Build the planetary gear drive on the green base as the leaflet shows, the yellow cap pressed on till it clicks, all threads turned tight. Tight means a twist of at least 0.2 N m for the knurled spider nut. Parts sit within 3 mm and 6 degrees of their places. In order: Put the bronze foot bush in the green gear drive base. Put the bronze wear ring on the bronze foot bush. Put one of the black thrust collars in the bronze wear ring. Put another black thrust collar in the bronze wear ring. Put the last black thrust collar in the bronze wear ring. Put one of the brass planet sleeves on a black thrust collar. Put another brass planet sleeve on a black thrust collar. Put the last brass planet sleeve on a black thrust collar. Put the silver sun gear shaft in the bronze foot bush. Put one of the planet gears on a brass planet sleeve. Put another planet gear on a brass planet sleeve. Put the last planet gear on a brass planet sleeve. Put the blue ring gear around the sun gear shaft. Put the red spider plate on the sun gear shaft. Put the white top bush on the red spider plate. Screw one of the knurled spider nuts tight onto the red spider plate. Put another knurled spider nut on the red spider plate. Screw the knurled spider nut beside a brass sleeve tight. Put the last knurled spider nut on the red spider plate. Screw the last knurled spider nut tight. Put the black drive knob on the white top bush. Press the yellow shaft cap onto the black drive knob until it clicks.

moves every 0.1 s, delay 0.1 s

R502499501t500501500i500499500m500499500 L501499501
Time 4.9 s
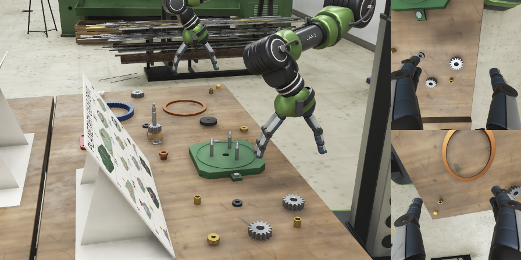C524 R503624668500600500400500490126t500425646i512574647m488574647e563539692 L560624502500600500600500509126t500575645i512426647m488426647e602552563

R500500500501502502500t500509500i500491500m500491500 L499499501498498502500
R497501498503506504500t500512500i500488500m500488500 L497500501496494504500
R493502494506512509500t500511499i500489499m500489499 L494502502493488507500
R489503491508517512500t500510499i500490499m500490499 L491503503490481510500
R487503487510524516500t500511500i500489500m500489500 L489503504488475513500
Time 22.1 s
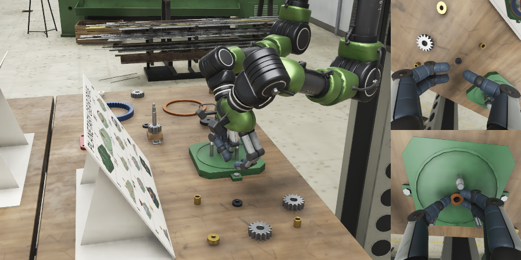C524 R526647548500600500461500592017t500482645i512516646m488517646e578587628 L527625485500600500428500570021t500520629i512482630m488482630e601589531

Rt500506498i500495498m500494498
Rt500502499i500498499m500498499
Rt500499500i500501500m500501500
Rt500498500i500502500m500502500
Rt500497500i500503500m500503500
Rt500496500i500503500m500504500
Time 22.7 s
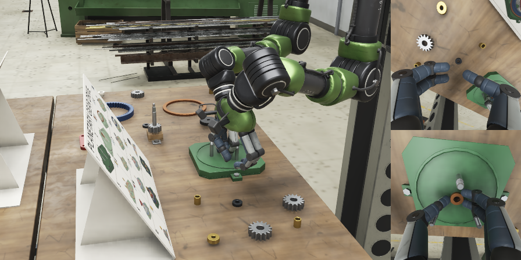C524 R526647548500600500461500592022t500480645i512519646m488519646e578587628 L527625485500600500428500570021t500520629i512482630m488482630e601589531

hold
Rt500497500m500503500
Ri500501500 L500499503
Rt500498500 L498500512500502500500
R501498501 L496502524500505500500
R501488501m500499500 L492504540500508500500
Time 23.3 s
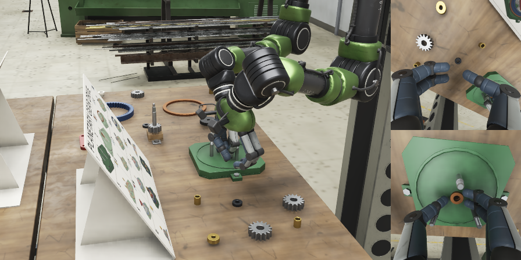C524 R526647548500600500461500592028t500477645i512521646m488523646e578587628 L526625487500600500429500571021t500520629i512482630m488482630e601589532

R501476502m500499500 L488505554500511501500
R500462504 L486506563501513501500
R499455510499501500500 L485506567501514501500
R496461527499503500500i500501500 L485507568501514501500
R493473545499506500500m500501500 L484507568501514501500
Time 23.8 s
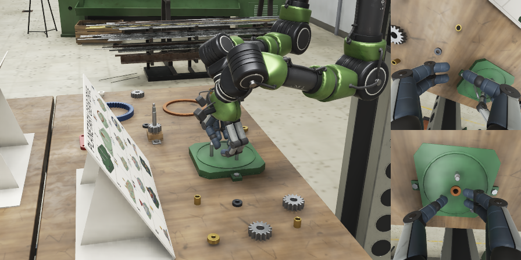C524 R526634550500600499462501592029t500476645i512521646m488522646e579587629 L520628511500600500443500582021t500520629i512482630m488482630e606589534

R490489561500508500500i500501500 L484507568502514501500
R488499568500509500500i500501500 L484506569502514501500
R488505571500509500500 L484507569502514501500
R488506571500509500500 L484507568502514501500
R488507570500510500500 L484507567502514500500
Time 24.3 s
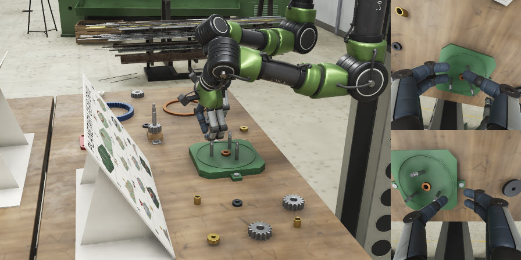C524 R520630576500600498473502596030t500476645i512523646m488523646e588589640 L512631540500600501461499592021t500520629i512482630m488482630e603589533

R488507570500510500500 L484506567502514500500
R487508570500509500500 L484507568502513500500
R487507571500509500500 L484507568502514501500
R487507571500509500500 L483507568502514501500
R488507571500510500500 L483506568502514501500
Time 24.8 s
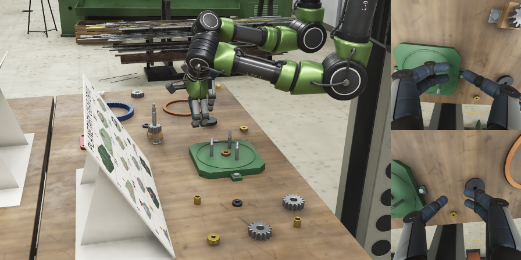C524 R513633606500600496487504599030t500476645i512523646m488523646e595589643 L504634568500600502481498598021t500520629i512482630m488482630e590588535

R488508570500510500500 L484506568502514500500
R488508570500510500500 L484506568502514500500
R488507570501509500500 L484507567501514500500
R488507571501509500500 L483506567501513501500
R487507571501509500500 L484506566502513501500
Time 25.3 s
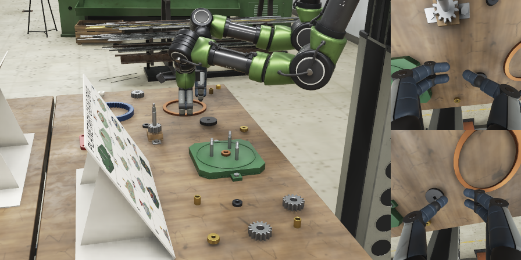C524 R507637636500600495501505600030t500476645i512523646m488523646e591589643 L495638597501600503501497600021t500520629i512482630m488482630e573583546

R487507571500509500500 L485505563502513500500
R487507569500509500500 L488504552502511500500
R488506566500509500500 L491503539501508500500
R491505555501508500500 L496501521501505501500
R493503541501506500500 L499500509
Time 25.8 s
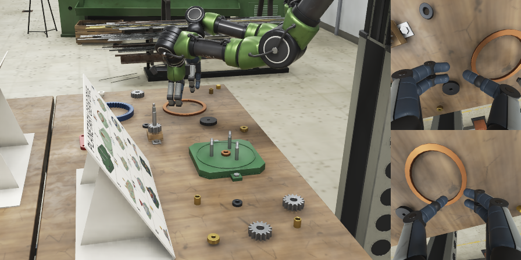C524 R500640665499600494515506599030t500476645i512523646m488523646e580588649 L489640621502600504517495598021t500520629i512482630m488482630e559574558

R497501523 L501499501
hold
hold
hold
hold
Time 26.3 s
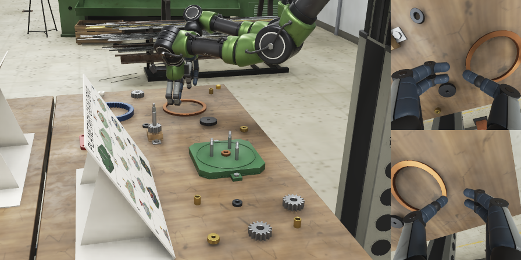C524 R498641674499600494518506598030t500476645i512523646m488523646e577588651 L489640622501600505519495598021t500520629i512482630m488482630e559574558

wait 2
R500499498 L501499498
R500499497
hold
L501499498
hold
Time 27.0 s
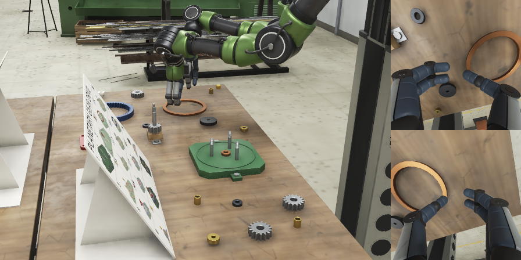C524 R498641673499600495518506598030t500476645i512523646m488523646e577588651 L488640621501600505519495598021t500520629i512482630m488482630e559574558

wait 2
Rt500499501i500502501m500501501
Rt500488504i500512504m500511504
Rt500475505i500525504m500524504
Rt500460501i500540501m500540501
Rt500462497i500539497m500539497
Rm500527496
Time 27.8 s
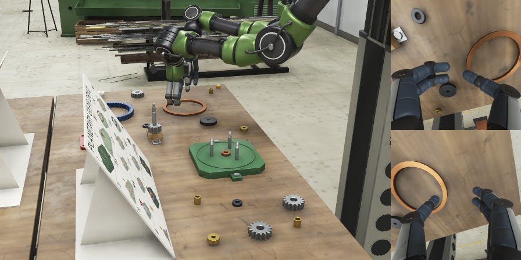C524 R498641673499600494518506598094t500443650i512555651m488555651e577588651 L488640621501600505519495598021t500520629i512482630m488482630e559574558

Rt500488497
hold
Rt500498499i500502499
Rt500506499i500494499m500494499 L501500500
R501500498t500512500i500489500m500489500
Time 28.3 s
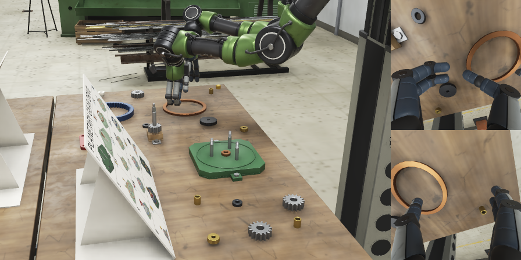C524 R498641673499600494518506598126t500427646i512571647m488572647e577588651 L488640621501600505519495598021t500520629i512482630m488482630e559574558

R501502497t500511499i500489499m500490499 L502502502
R501503495t500511499i500490499m500490499 L502503503
R501504495t500511500i500489500m500490500 L502504504
R500504494t500513500i500488500m500489500 L502504504
R500505493t500513500i500488500m500488500 L503506505
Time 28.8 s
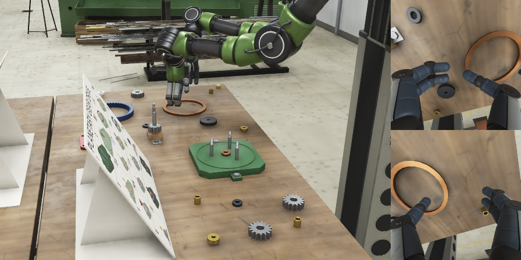C524 R498642672499600495518506598090t500446645i512553647m488554647e578588650 L489642623501600505519495598021t500520629i512482630m488482630e559574559

R500506492t500512495i500488496m500489498 L504507506
R501508491t500512490i500488491m500488493 L504508507
R500508491t500513485i500487485m500488487 L504508508
R500508491t500512489i500489488m500488486 L504508508
R500508491t500511494i500490493m500490491 L503508508
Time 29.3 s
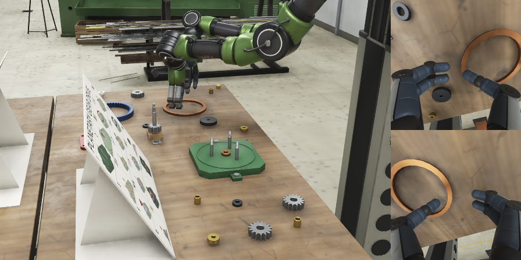C524 R498646669499600495518506598048t500467632i512532633m488533635e578588650 L490646626501600505519495598021t500520629i512482630m488482630e558573561

R500508491t500510498i500490498m500490496 L503508507
R501507492t500506499i500494499m500490499 L503507506
R500505493t500506500i500495500m500495500 L503506506
R500504495t500504500i500495500m500495500 L503505505
R500506496t500502499i500498499m500499499 L502507504
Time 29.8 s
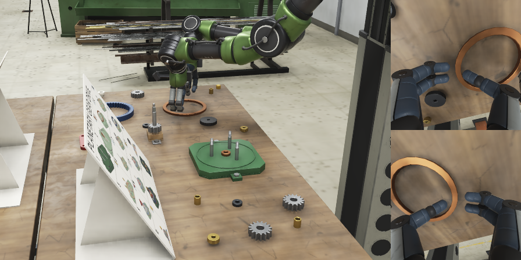C524 R497649666499600495518506598026t500478630i512522631m488522631e579588649 L491649630501600505519495598021t500520629i512482630m488482630e556571563

R501512497t500502500i500498500m500498500 L502512502
R501517498t500502499m500499499 L502517500
R501517499t500505498i500497499m500497499 L501517499
R501513499t500500501i500499500m500498500 L501513499
R501507499t500499501m500499501
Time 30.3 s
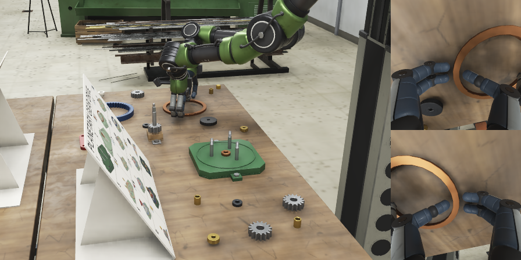C524 R497655665499600494518506598020t500482628i512519630m488519630e579588649 L491655630501600505519495598021t500520629i512482630m488482630e554568565

hold
hold
Rt500502500i500498500m500498500 Lt500498500i500502500m500502500
Rt500505500i500496500m500496500 Lt500495500i500504500m500504500
Rm500496500
Rt500505501i500496501m500496501 Lt500496501i500504501m500504501
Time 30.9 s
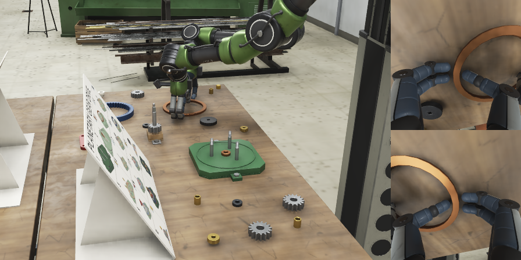C524 R497656665499600495518506598015t500484629i512516630m488516630e579588649 L491656630501600505519495598016t500517629i512484630m488484630e554568566

Rt500504501i500496501m500496501 Lt500496501i500504501m500504501
Rt500504500i500496500m500496500 Lt500495500i500505500m500505500
Ri500495500m500495500 Lt500499500i500505500m500505500
Rt500501499i500499499m500499499 L501501498t500501500i500502500m500505500
Rt500506496i500496497m500496497 Lt500496497i500503498m500503498
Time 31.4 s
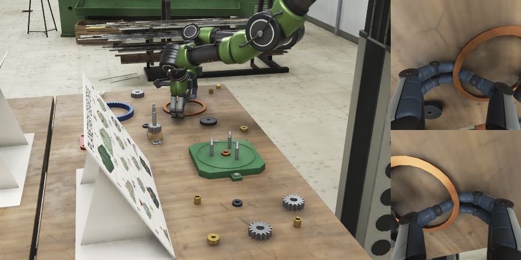C524 R497656665499600494518506598007t500488629i512512631m488512631e579588649 L491656630501600505519495598007t500513630i512489631m488489631e554568566

Rt500511492i500492495m500492495 Lt500490494i500506496m500505496
Rt500513491i500490495m500490495 Lt500485490i500509494m500508494
R502491498 L502491497t500486491m500509495
R502480495t500508496i500491495m500491495 L503480494500499500500t500488493i500509495
R504472483500499500500 L507473482500498500500t500490495i500510494m500510494
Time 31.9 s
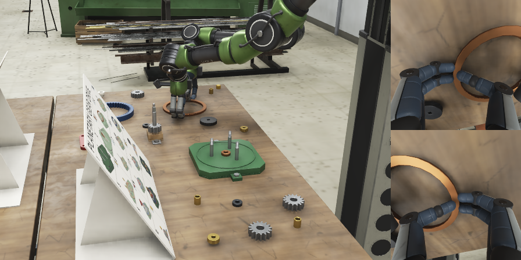C524 R498655665499600494518506598003t500491626i512511630m488511630e579588649 L491655630501600505519495598003t500510627i512490630m488490630e555570564

R507471468500497500500t500510495i500491494m500491494 L513472467500496500500
R511477454500495500500 L519477453500495500500
R513482447500494501500i500490494m500490494 L521482446500494500500
R513485445500493500500 L521485444500494500500
R512487445500493500500 L521487444500494499500
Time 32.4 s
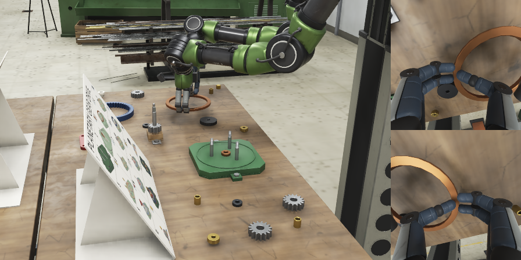C524 R501645649499600495512505599002t500491628i512511630m488511630e588589644 L497645614500600505512495599002t500510627i512490630m488490630e572582550

R511487445500494500500 L520487445500493499500
R512488445499494500500 L521488445499493499500
R512487445499494500500 L521487445499494500500
R513487445499493500500 L522487445499494500500
R513487445499494501500 L521487445500494500500
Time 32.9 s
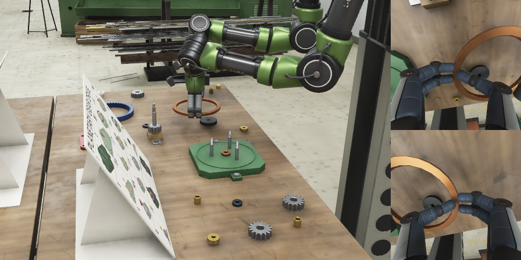C524 R507640626500600495502505600002t500491628i512511630m488511630e594589643 L506640591500600505502495600003t500510628i512490630m488490630e588588538

R512487445499494501500 L521488445500494500500i500511493m500511493
R512487445499494500500 L521488445500494500500
R512487445500493500500 L521488445499494500500
R512488445500494500500 L521488445499494499500
R512488445499494500500 L521488445499494499500
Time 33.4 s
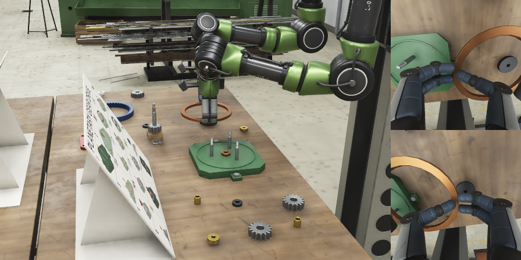C524 R513635602500600495492505600002t500491628i512511630m488511630e594589643 L515635567499600506492494600003t500510628i512490630m488490630e603589533

R512490444499494500500 L521491445499493500500
R512493444499493500500 L521494445499493500500
R512498444499493500500 L521499445499494500500
R512503445499494500500 L520503446500494500500
R511506451499495500500 L518507453500495500500t500491495
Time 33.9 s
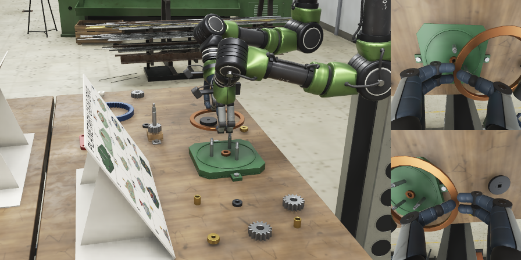C524 R518632578501600495482505598002t500491628i512511630m488511630e588589641 L525632543499600505482494598003t500510628i512490630m488490630e614588535

R510507461499496500500 L515508462499495500500
R506505475i500489493m500489493 L510506476
hold
L503501497
R501499500500500500500
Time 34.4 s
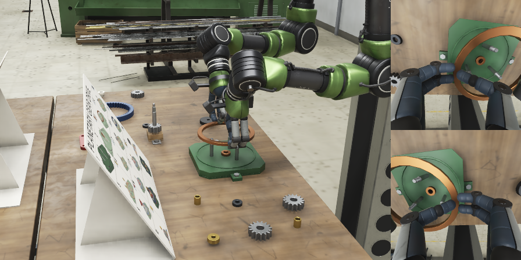C524 R522635565501600495477505597002t500491628i512511630m488511630e585589638 L530634531498600505477495597002t500510628i512490630m488490630e617588537

L501500501
hold
R501502500 L501503501
R501509501500500501500 L502510501501500500500
R501517501501500501500 L502518502
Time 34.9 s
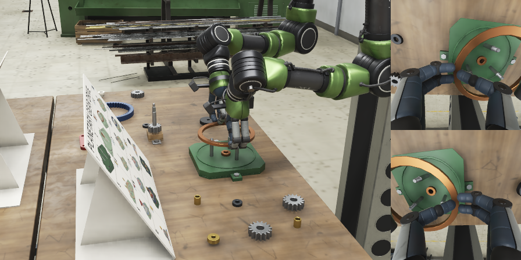C524 R522635565501600495477505597002t500491628i512511630m488511630e585589638 L530635531499600505477495597002t500510628i512490630m488491630e617588537

R501525501 L502525502501500501500
R501528501 L502528501
R501527501 L501527501t500490494i500511493m500511492
R501522500 L501523501
R501516500t500510495 L501517501
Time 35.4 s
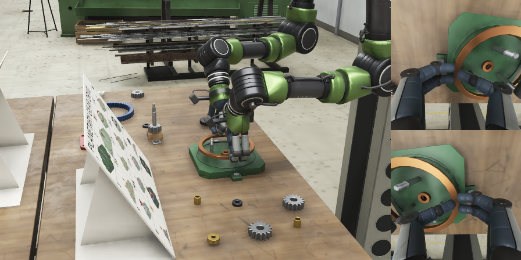C524 R522646566501600496477504597002t500491628i512511630m488511630e586589638 L530646531498600506477494597002t500510628i512490630m488491630e617588538

R501510500 L501511501
hold
hold
hold
R501501501t500506497i500493496m500493496 Lt500494497i500507496m500507496
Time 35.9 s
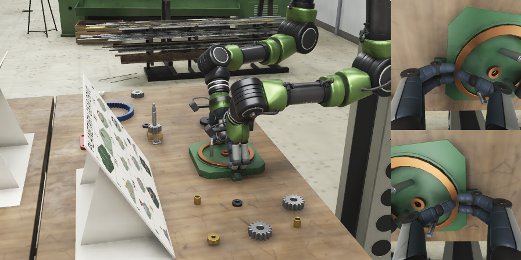C524 R522650566500600496477504597003t500491628i512511630m488511630e586589638 L530650531498600506477494597003t500510628i512490630m488490630e617588538

Rt500501499i500499499m500499499 Lt500499499i500501499m500501499
Rt500499500i500501500m500501500 Lt500501500i500499500m500499500
Rt500497500i500503500m500503500 Lt500503500i500497500m500497500
Rt500496500i500504500m500504500 Lt500505500i500496500m500496500
Rt500491500i500507500m500507500 L500500500t500507500i500493500m500493500
Rt500485500i500514500m500514500 Lt500514501i500486500m500486500
Rt500485501i500511501m500511501
R501499500t500491501
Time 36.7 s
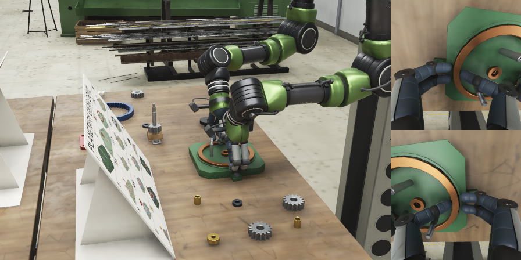C524 R522650566500600496477504597026t500479628i512521630m488521630e586589638 L530650531498600506477494597025t500522629i512480630m488480630e617588538

Ri500503500m500503500
Lt500502500
hold
R501495501 L501496500
R500485503 L501486499500499500500
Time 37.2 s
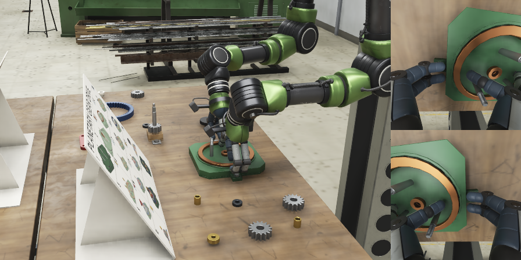C524 R522650566501600496477504597036t500473629i512526630m488526631e586589638 L530650531498600506477494597035t500527629i512474630m488474630e617588538

R496477511501503500500 L501478491499496500500t500501501
R487475528501507500500 L500476474498488499500
R478479545502511500500 L500481456498480499500
R472484557502514500500 L499487443497474498500t500499500
R467489561502515500500 L499492437497471498500
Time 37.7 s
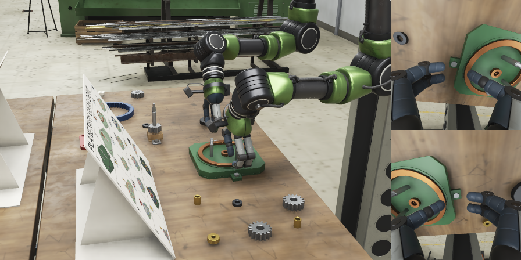C524 R515641578500600497488503599036t500473629i512526630m488526630e587589640 L530642518498600504458495591036t500528630i512474630m488474630e616588539

R461491559502516500500 L499494435497471498500
R454491554503517500500 L500496440497473498500
R447491546503517500500 L500497451497478498500
R441491537502517500500 L500498466498484499500
R435491528501517500500
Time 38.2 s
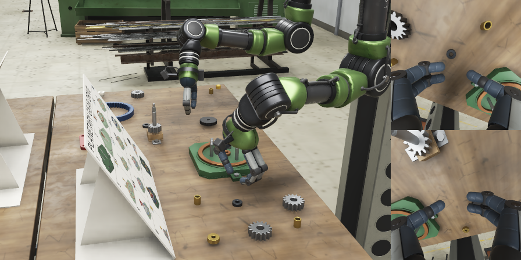C524 R494637599501600499512501599036t500473629i512526630m488526630e579588639 L530640495500600501428499570036t500527630i512474630m488474630e609589538

R432492521501516501500 L501499493
R432494517501516501500
R440499513501514501500
R459510508500510501500
R478516505
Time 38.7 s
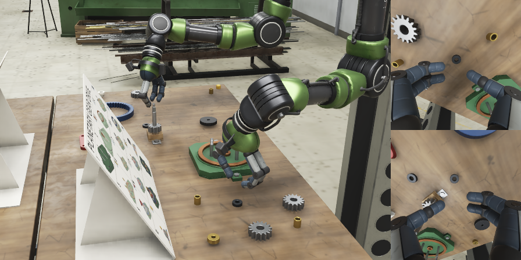C524 R466637605501600500534500594036t500473629i512526630m488526630e558582637 L530640493500600500426500568036t500527630i512474630m488474630e608589538

R492513502500502501500
hold
R501501500
hold
hold
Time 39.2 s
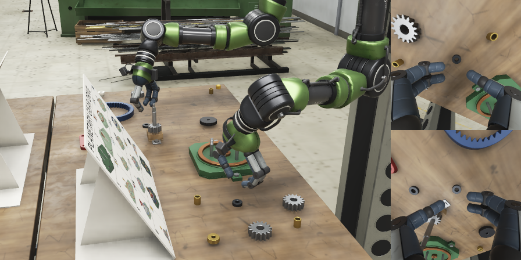C524 R464640606500600500535500594036t500473629i512526630m488526630e556582637 L531640493500600500426500568036t500527630i512474630m488474630e608589538

hold
hold
R501499501
L501500502
R501499502
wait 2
L501499500
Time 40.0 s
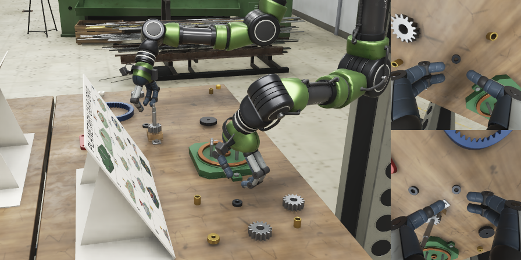C524 R464640606500600500535500594036t500473629i512526630m488526630e556582637 L530640493500600500426500568036t500527630i512474630m488474630e609589538

R501500500
hold
R501505500
R501512501
R502520501
R502526501
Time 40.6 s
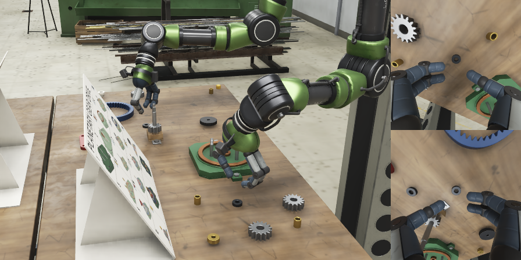C524 R464644606500600500535500594036t500473629i512526630m488526630e556582637 L530640493500600500426500568036t500527630i512474630m488474630e609589538

R502527501
R501524501
R501518501
R501514500
R501509500
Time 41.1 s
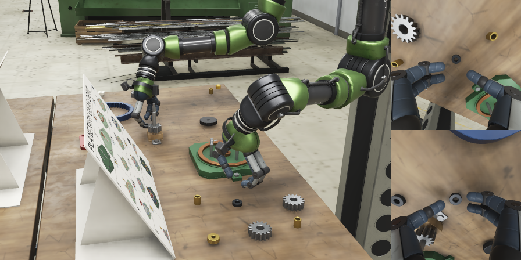C524 R464654606500600500535500594036t500473629i512526630m488526630e555581637 L530640493500600500426500568036t500527630i512474630m488474630e609589538

hold
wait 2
Rt500502500i500498500m500498500
Rt500505500i500495500m500495500
hold
Rt500505500i500495500m500495500
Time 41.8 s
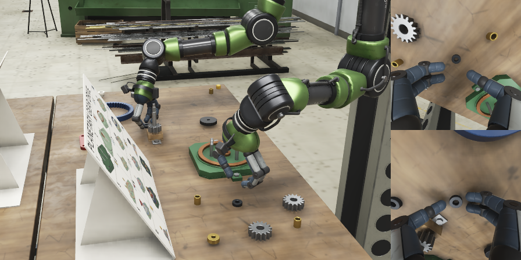C524 R465655606500600500535500594029t500477629i512522630m488523630e554581637 L530640493500600500426500568036t500527630i512474630m488474630e609589538

Rt500505500i500495500m500495500
Rt500505500i500495500m500495500
Rt500505500i500495500m500495500
Rt500505500i500495500m500495500
Rt500505500i500495500m500495500
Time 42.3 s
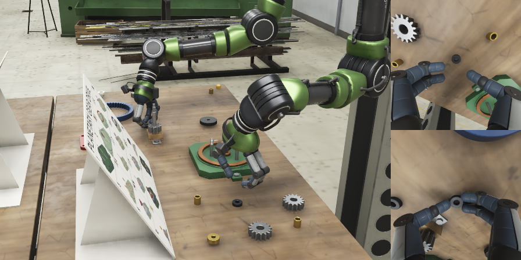C524 R465655606500600500535500594015t500484629i512516631m488516631e555581637 L530640493500600500426500568036t500527630i512474630m488474630e609589538

Rt500501500i500499500m500499500
Rt500502498i500498498m500498498
Rt500505496i500496497m500496497
R501499501t500507496i500495497m500495497
R501490501t500504498i500496498
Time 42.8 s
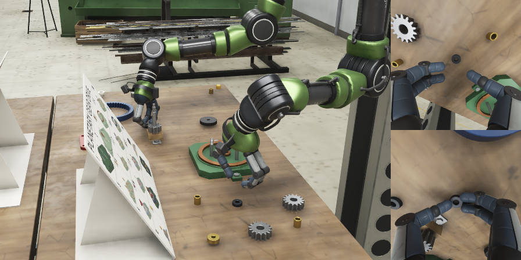C524 R464655606500600500535500594012t500486628i512515630m488515630e555581637 L530640493500600500426500568036t500527630i512474630m488474630e609589538

R501478501t500505498i500496498
R501463500i500495498m500495498
R501453500
R502446499
R504444496
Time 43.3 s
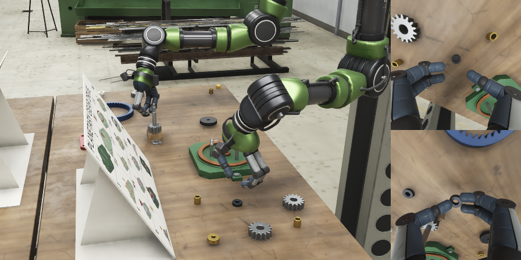C524 R465640606499600500535500594012t500485628i512514630m488515630e557582637 L530640493500600500426500568036t500527630i512474630m488474630e609589538

R514453485500498499500
R525466470500495499500
R536484457500493499500
R542496449500492500500
R546505445500492500500
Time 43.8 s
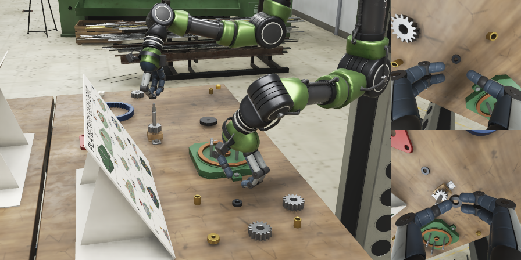C524 R475627594500600500529500596012t500485628i512514630m488515630e563584634 L530640493500600500426500568036t500527630i512474630m488474630e609589538

R547508444500492500500
R547509444500492500500
R546509445499492500500
R546508444499492500500
R546508444499492499500
